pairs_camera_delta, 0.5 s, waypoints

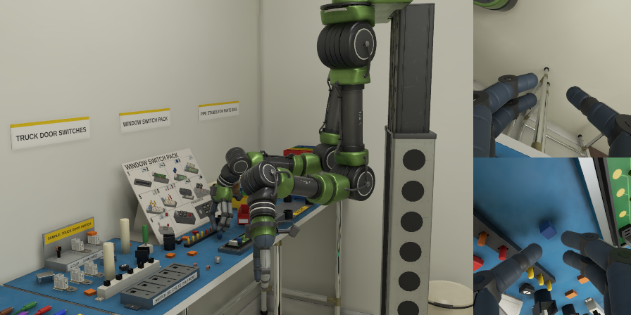R -63 236 1763, -11 98 -19, 62 -8 -78, 20, tips 0 -19 146, 12 18 147, -12 18 147. L 63 285 1216, 1 99 16, 5 16 -99, 29, tips 0 24 145, 12 -23 146, -12 -23 146. Base. Camera 545, -1 -99 -16

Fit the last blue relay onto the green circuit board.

R: position x=+0 y=+14 z=+1 rotation rx=-0.4 ry=-6.3 rz=-1.6 grip=+1 thumb thumb_x=+0 thumb_y=+0 thumb_z=+0 index index_x=+0 index_y=-1 index_z=-1 middle middle_x=+0 middle_y=+0 middle_z=+0 | L: position x=+0 y=-1 z=+1 thumb thumb_x=+0 thumb_y=+0 thumb_z=+1 index index_x=+0 index_y=+0 index_z=+1 middle middle_x=+0 middle_y=+0 middle_z=+1 | base forward=+0 left=+0 turn_left=+0.0
